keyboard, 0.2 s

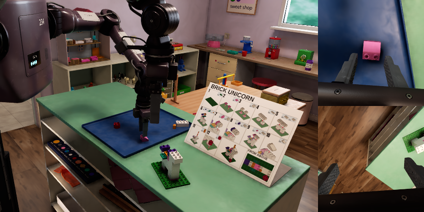R 5 267 629, 0 100 0, 4 0 100, 110. L -45 594 1124, 0 100 0, 35 0 -94, 44. Base. Camera 644, 2 38 92, 100 -5 0

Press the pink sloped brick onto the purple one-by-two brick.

L> f15
